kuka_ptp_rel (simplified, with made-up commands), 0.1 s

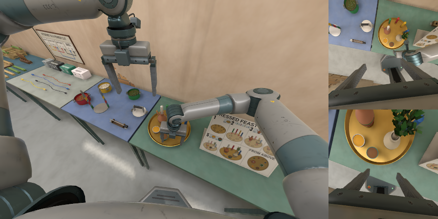R joints 77 18 -102 119 71 -83 109, 431 -8 118, 0 0 -100, -8 -100 0, 100. L joints 117 38 -89 121 -63 94 -95, 455 148 471, 0 0 -100, 0 -100 0, 128. Torso joints 816. Base. Camera 134 9 739, 66 7 -75, 10 -99 0

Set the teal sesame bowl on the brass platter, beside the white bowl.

END
